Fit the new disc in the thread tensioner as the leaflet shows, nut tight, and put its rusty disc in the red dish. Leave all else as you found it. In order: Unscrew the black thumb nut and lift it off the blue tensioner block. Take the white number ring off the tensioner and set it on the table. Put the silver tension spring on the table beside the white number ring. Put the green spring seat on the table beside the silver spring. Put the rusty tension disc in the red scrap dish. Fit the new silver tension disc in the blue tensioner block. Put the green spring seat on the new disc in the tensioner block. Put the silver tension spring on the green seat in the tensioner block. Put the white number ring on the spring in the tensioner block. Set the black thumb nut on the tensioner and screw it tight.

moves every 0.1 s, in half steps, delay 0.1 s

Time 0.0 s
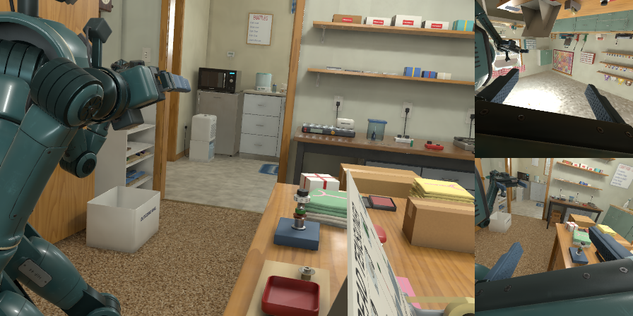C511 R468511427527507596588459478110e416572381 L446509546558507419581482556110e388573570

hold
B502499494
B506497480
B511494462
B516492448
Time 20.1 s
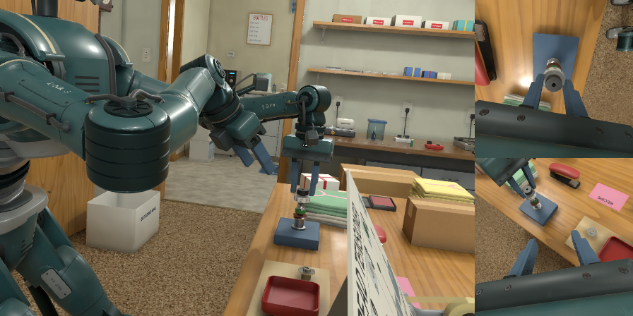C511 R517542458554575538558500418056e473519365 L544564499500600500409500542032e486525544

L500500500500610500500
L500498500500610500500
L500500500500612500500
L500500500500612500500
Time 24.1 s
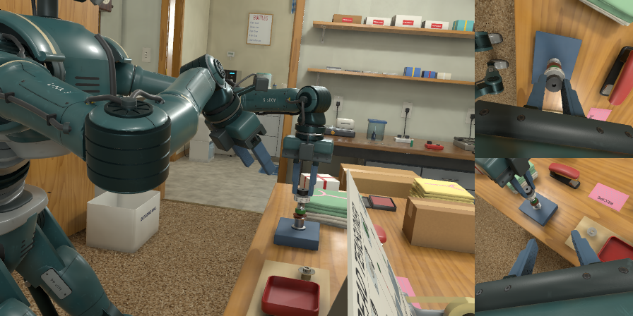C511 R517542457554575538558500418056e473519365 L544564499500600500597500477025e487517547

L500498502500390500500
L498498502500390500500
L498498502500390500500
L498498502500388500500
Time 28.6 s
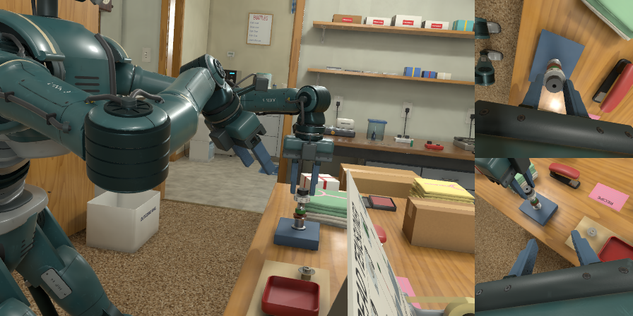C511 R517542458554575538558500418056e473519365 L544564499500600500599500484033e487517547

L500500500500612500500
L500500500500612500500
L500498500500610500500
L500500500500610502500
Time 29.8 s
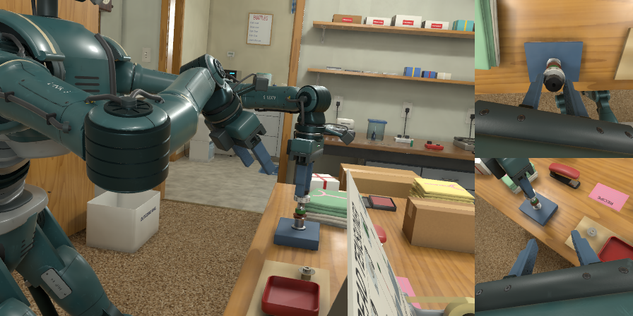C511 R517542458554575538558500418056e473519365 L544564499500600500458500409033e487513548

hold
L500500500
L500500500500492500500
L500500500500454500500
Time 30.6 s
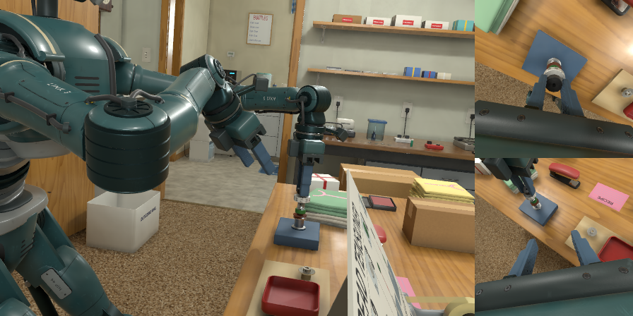C511 R517542458554575538558500418056e473519365 L544564499500600500521500402024e487515547

L500500502500390500500
L500500502500390500500
L500500502500388500500
L500500502500390500500
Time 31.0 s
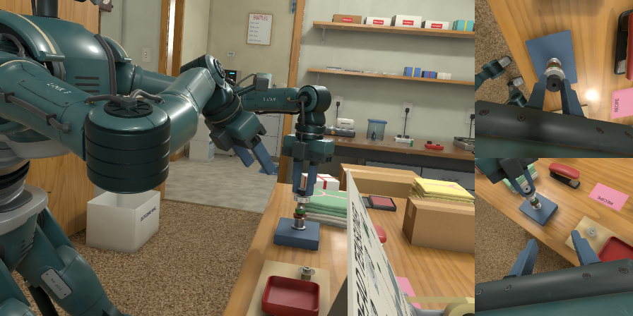C511 R517542457554575538558500418056e473519365 L544564499500600500586500448024e487516547

L500500502500390500500
L500500502502388500500
L500500502502390500500
L500500502500388500500e499516496
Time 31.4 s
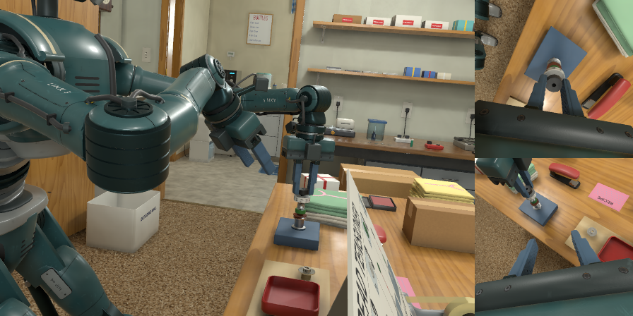C511 R517542458554575538558500418056e473519365 L544564499500600500599500517024e487517547

L498500502500390500500
L498500502500388500500
L498500502500388500500
L498500502500388500500
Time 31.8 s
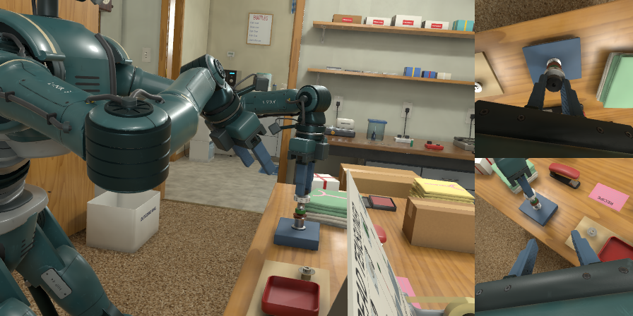C511 R517542458554575538558500418056e473519365 L545564499500600500546500589024e487520546

L498500502500390500500
L498500502500390502500
L498500502500390502500
L498500500500388500500
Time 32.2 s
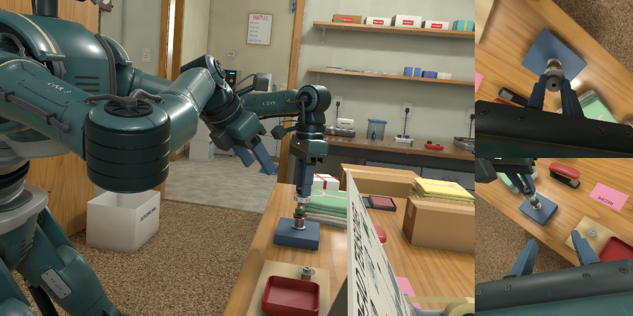C511 R517542458554575538558500418056e473519365 L545564499500600500467500594024e487522546

L498500500500388502500
L498500500500388502500
L498500500500390500500e498518491
L498498500500390500500
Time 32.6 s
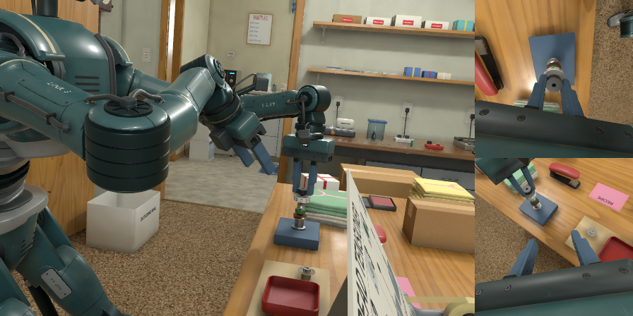C511 R517542458554575538558500418056e473519365 L544564499500600500408500539024e486524545

L498498500500390500500
L500498500500388500500
L500498500500396500500
L500498500498434500500
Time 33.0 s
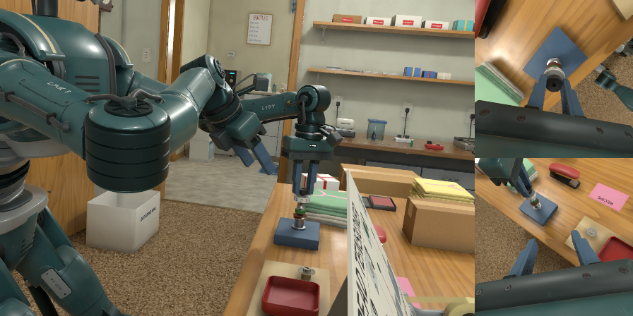C511 R517542458554575538558500418056e473519365 L544564499500600501408500461024e486527543

L500498500498476500510
L500498500500496500509
hold
hold
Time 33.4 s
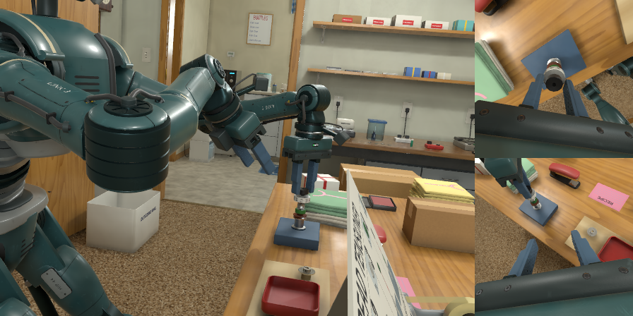C511 R517542458554575538558500418056e473519365 L544564499500600500418500443033e486528542

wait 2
L500500500500546500500
L500500500500592500500
L500500500500610500500
L500500498500610500500
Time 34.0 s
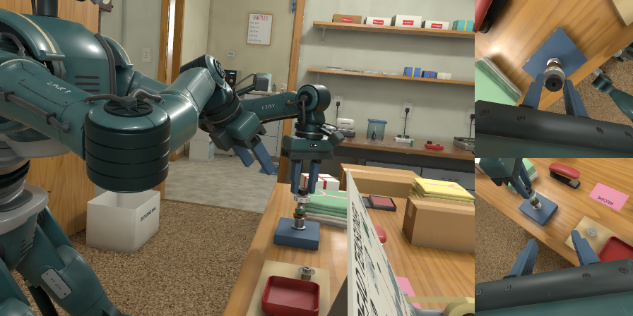C511 R517542458554575538558500418056e473519365 L544564499500600500404500473033e486527543

L500500500500610500500
L500500502500612500500
L500500500500612500500
L500500500500610500500
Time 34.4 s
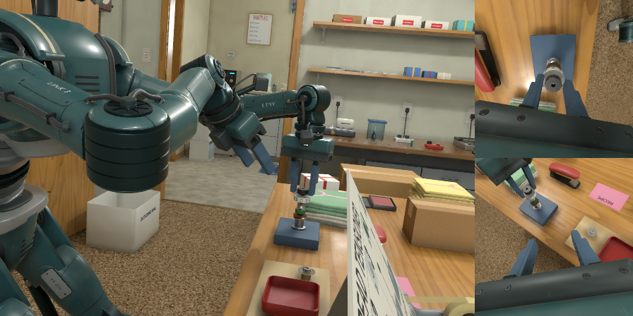C511 R517542458554575538558500418056e473519365 L544564499500600500410500543033e486523545

L500500500500610500500
L500500500500610500500
L500500500500610500500e500498502
L500500500500612500500
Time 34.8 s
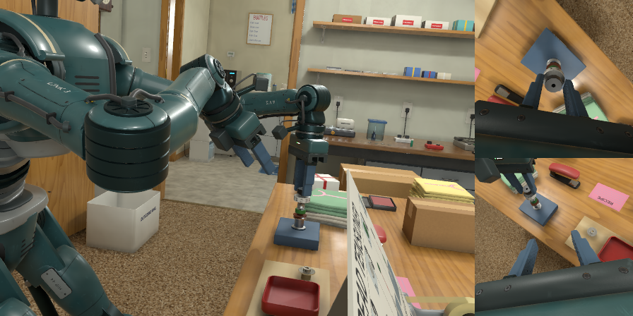C511 R517542458554575538558500418056e473519365 L544564499500600500470500595033e487521546

L500500500500610500500
L500500500500610500500
L500500500500610500500
L500500500500610500500
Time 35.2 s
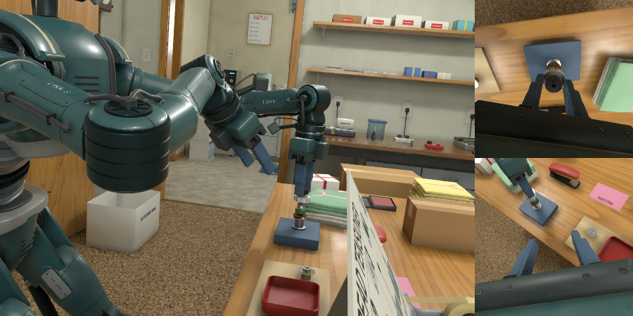C511 R517542458554575538558500418056e473519365 L544564499500600500558500582033e487519546

L500500500500610500500
L500500500500610500500
L500500500500612500500
L500500500500612500500
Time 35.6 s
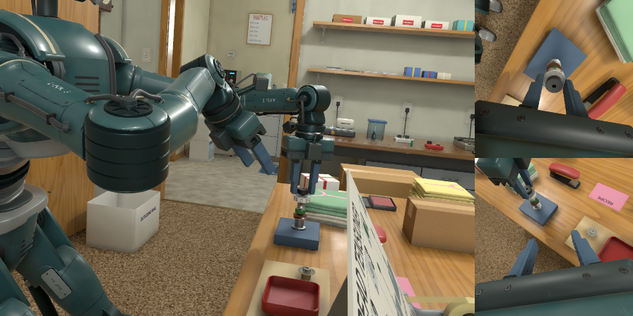C511 R517542458554575538558500418056e473519365 L544564499500600500599500514033e487517547

L500500500500610500500
L500500500500610500500
L500500500500612500500
L500500500500610500500
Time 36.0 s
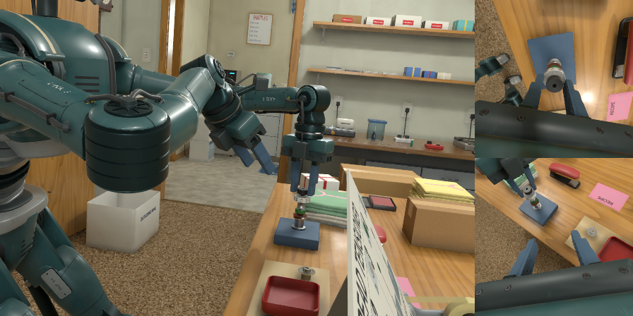C511 R517542458554575538558500418056e473519365 L544564499500600500583500445033e487516548

L500500500500610502500
L500500500500612502500
L500500500500612500500
L500500500500604498500
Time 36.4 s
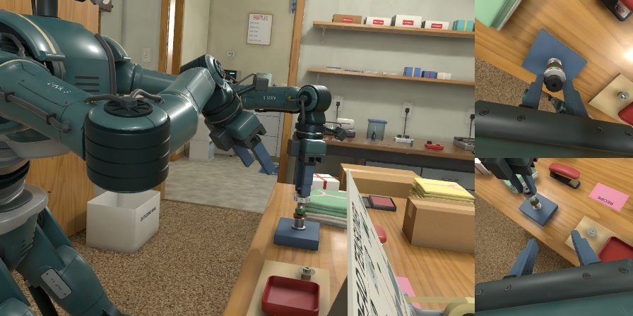C511 R517542458554575538558500418056e473519365 L544564499500600500507500400033e487514547

L500500500500566500500
hold
L500500500500504500500
L500500500500500500479
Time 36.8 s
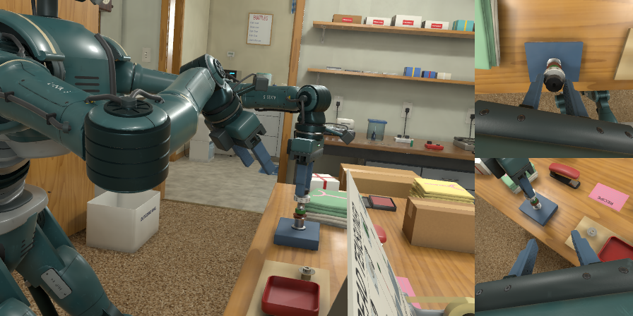C511 R517542458554575538558500418056e473519365 L544564499500600500458500409033e487513548

hold
hold
L500500500
L500500500500492500500
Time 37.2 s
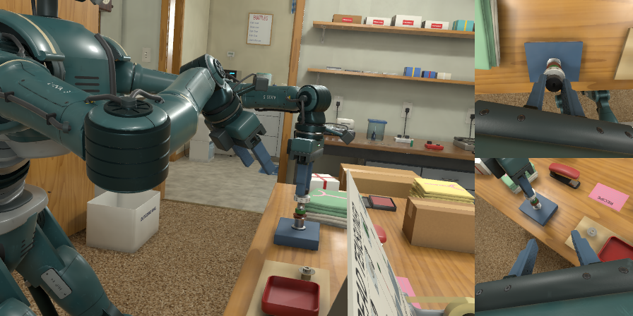C511 R517542458554575538558500418056e473519365 L544564499500600500458500409025e487513548

L500500500500454500500
L500500500500414500500
L500500500500394500500e498512500
L500500500500390500500
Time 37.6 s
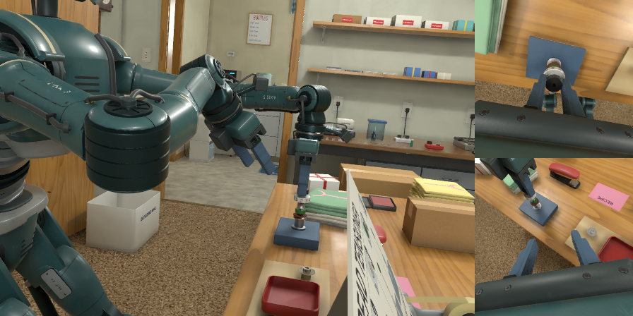C511 R517542458554575538558500418056e473519365 L544564499500600500489500401025e487514548

L500500500500390500500
L500500500500390500500
L500500500500388500500
L500500502500388500500
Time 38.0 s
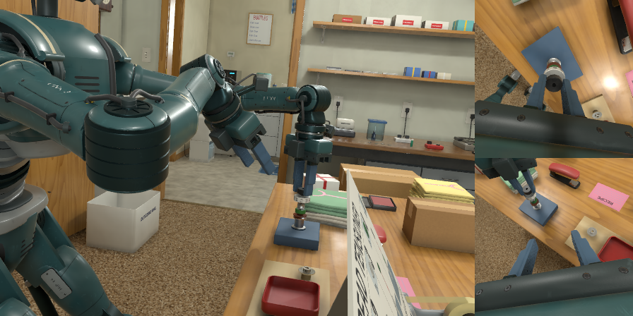C511 R517542458554575538558500418056e473519365 L544564499500600500565500424025e487515547

L500500502500388500500
L500500502502390500500
L500500502500390500500
L500500502500390500500
